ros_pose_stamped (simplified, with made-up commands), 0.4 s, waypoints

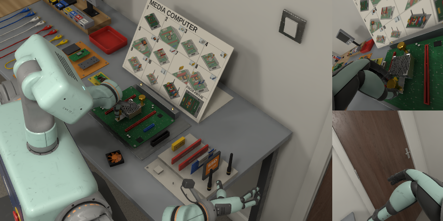R 440 -177 257, 72 60 -35, 67 -74 11, 81, tips 13 -10 103, 18 89 104, 3 90 105. L 349 388 65, 1 -1 -100, -46 -89 1, 19, tips 12 -22 105, 17 -55 106, 3 -54 106. Base. Camera -85 -733 1306, 34 61 -72, 88 -48 1
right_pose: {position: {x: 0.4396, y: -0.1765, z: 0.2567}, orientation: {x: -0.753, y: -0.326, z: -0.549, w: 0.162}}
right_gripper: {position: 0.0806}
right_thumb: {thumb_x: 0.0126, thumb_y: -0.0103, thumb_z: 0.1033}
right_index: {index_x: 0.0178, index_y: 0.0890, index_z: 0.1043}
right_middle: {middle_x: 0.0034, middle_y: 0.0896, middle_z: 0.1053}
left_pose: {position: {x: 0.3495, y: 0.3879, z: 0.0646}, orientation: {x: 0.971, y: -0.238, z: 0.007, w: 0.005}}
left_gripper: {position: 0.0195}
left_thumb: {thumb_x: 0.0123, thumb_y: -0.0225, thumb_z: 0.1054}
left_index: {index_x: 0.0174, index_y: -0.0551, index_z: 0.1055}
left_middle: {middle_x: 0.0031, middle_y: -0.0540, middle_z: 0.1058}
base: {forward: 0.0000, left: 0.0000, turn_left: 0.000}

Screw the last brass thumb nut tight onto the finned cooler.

right_pose: {position: {x: 0.4395, y: -0.1766, z: 0.2569}, orientation: {x: -0.752, y: -0.326, z: -0.549, w: 0.162}}
left_pose: {position: {x: 0.3501, y: 0.3866, z: 0.0640}, orientation: {x: 0.981, y: -0.192, z: -0.001, w: -0.002}}
left_gripper: {position: 0.0022}
left_thumb: {thumb_x: 0.0134, thumb_y: -0.0334, thumb_z: 0.1027}
left_index: {index_x: 0.0175, index_y: -0.0488, index_z: 0.1039}
left_middle: {middle_x: 0.0039, middle_y: -0.0505, middle_z: 0.1048}
